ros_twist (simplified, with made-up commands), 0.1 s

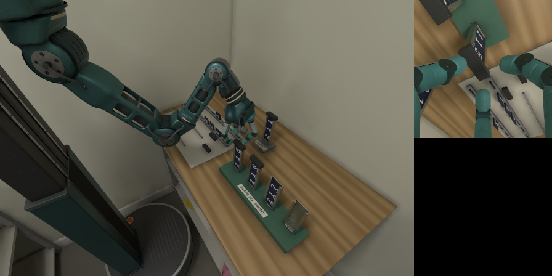R 489 -180 1074, 3 3 -100, -56 83 1, 41, tips 0 -29 152, 25 14 152, -25 14 153. Base. Camera 191 -587 1551, 29 66 -69, 89 -45 -5

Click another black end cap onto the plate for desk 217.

twist: {linear: {x: -0.032, y: 0.219, z: -0.028}, angular: {x: -0.07, y: -0.12, z: 0.04}}
gripper: {position: 0.041}
thumb: {thumb_x: 0.000, thumb_y: 0.000, thumb_z: 0.000}
index: {index_x: 0.000, index_y: 0.000, index_z: 0.000}
middle: {middle_x: 0.000, middle_y: 0.000, middle_z: 0.000}
cmd_vel: {linear: {x: 0.000, y: 0.000}, angular: {z: 0.00}}
